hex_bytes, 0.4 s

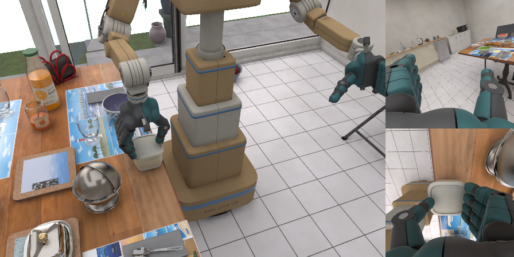R -161 723 765, 0 100 1, -95 0 -32, 72, tips 0 -53 180, 43 45 183, 14 45 183, -14 45 183, -43 45 183. L 539 551 788, -26 8 -96, -93 24 27, 156, tips 0 97 180, 43 -93 183, 14 -93 183, -14 -93 183, -43 -93 183. Camera 1576, 0 66 75, 100 0 0

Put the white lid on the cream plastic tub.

7F97FA85A800800800A1A800800800800800800800800800800800800800800800800800800800800800000800800800800800800800800800800800800800800800
